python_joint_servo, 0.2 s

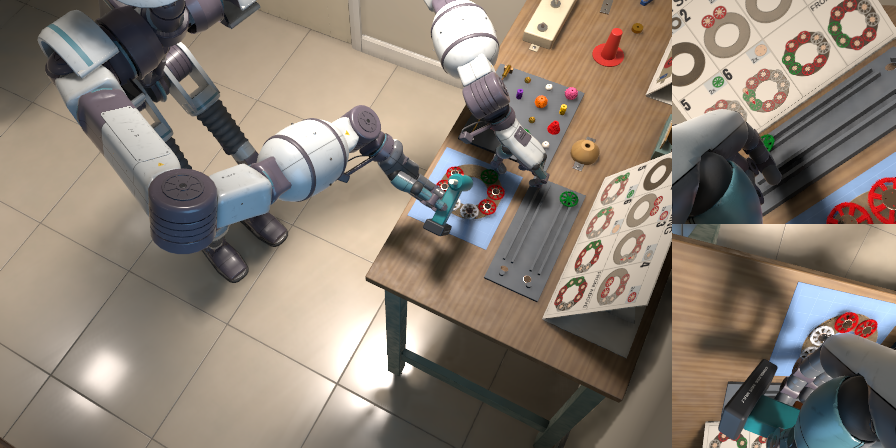R joints 131 13 -113 109 36 -60 -48, 760 174 173, 99 8 -12, -14 44 -89, 39, tips 25 50 154, 34 97 156, 5 121 154. L joints 86 63 -62 99 44 -64 54, 804 422 43, 2 2 -100, -97 -24 -2, 38, tips 22 -18 143, 22 -98 145, 8 -55 92. Torso joints 391. Base. Camera 1204 -448 1476, -39 29 -88, 70 71 -8
right.servo_j([2.285, 0.221, -1.975, 1.910, 0.625, -1.048, -0.843])
right.gripper.move(0.039)
right.move_thumb(0.025, 0.050, 0.154)
right.move_index(0.034, 0.097, 0.156)
right.move_middle(0.005, 0.121, 0.154)
left.servo_j([1.497, 1.096, -1.089, 1.736, 0.761, -1.118, 0.950])
left.gripper.move(0.038)
left.move_thumb(0.022, -0.018, 0.143)
left.move_index(0.022, -0.098, 0.145)
left.move_middle(0.008, -0.055, 0.092)
torso.move(0.391)
base.move(0.000, 0.000, 0.000)

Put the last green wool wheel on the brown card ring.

right.servo_j([2.286, 0.222, -1.973, 1.912, 0.624, -1.049, -0.842])
right.gripper.move(0.024)
right.move_thumb(0.031, 0.073, 0.145)
right.move_index(0.031, 0.073, 0.151)
left.servo_j([1.537, 1.064, -1.095, 1.595, 0.897, -0.989, 0.685])
left.move_index(0.022, -0.098, 0.144)
left.move_middle(0.008, -0.055, 0.093)
